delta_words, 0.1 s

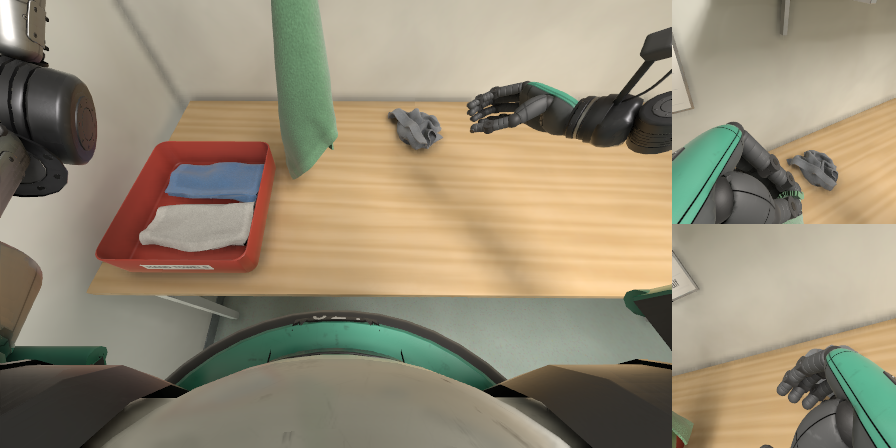R 271 274 393, -85 50 18, 21 0 98, 49, tips 15 15 124, 21 79 125, 4 79 126, -13 80 122, -28 82 110. L -62 31 473, 63 76 -16, -25 1 -97, 0, tips 15 -36 126, 21 -50 125, 4 -50 127, -12 -47 122, -28 -49 109. Base. Head 0 57. Camera 1355, 0 87 49, 100 0 0

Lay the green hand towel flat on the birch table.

R left 23 down 33 away 7 tipaway 1 cw 2 tipleft 3 open 1t500499500i500499500m500500500r500500500 L right 0t502481493i499509497m501507497r500499500l500500500 B500500500
